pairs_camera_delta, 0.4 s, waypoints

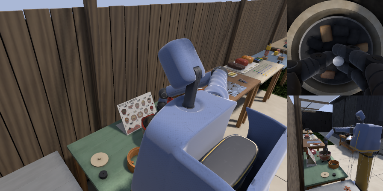R 118 295 1618, -11 84 53, -47 -52 72, 0, tips 0 -12 175, 15 4 177, -15 13 178. Base. Camera 1211, 3 -86 -51

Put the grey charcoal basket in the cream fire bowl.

position x=+0 y=+7 z=+4 rotation rx=+0.1 ry=-0.1 rz=+0.1 thumb thumb_x=+0 thumb_y=-2 thumb_z=+0 index index_x=+0 index_y=+2 index_z=+0 middle middle_x=+0 middle_y=+2 middle_z=+0 | base forward=+0 left=+0 turn_left=+0.0
